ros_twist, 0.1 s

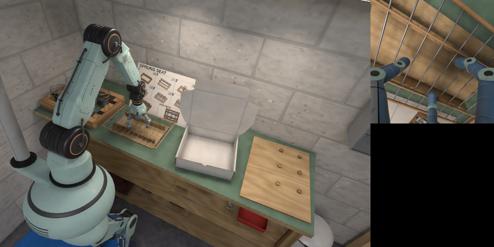R 425 11 833, -1 -1 -100, 1 100 -1, 91, tips 0 -53 147, 46 27 146, -46 27 147. Base. Camera -356 -570 1715, 69 26 -67, 41 -91 7

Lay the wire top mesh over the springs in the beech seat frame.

twist: {linear: {x: 0.003, y: 0.001, z: -0.028}, angular: {x: 0.02, y: -0.02, z: 0.00}}
gripper: {position: 0.091}
thumb: {thumb_x: 0.000, thumb_y: 0.000, thumb_z: 0.000}
index: {index_x: 0.000, index_y: 0.000, index_z: 0.000}
middle: {middle_x: 0.000, middle_y: 0.000, middle_z: 0.000}
cmd_vel: {linear: {x: 0.000, y: 0.000}, angular: {z: 0.00}}
